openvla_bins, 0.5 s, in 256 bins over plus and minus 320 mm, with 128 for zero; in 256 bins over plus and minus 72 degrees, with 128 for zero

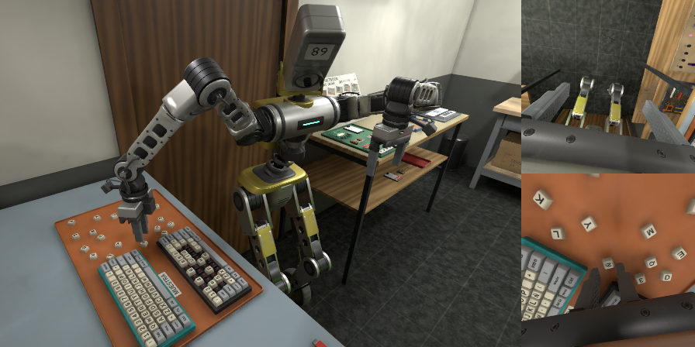R -332 167 866, -4 88 47, 7 -47 88, 25. L 343 -21 861, -4 88 47, -82 24 -52, 110. Base. Camera 619, 4 -88 -47

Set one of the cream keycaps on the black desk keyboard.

128 137 133 128 128 128 57 128 128 128 128 128 128 255 128 128 128
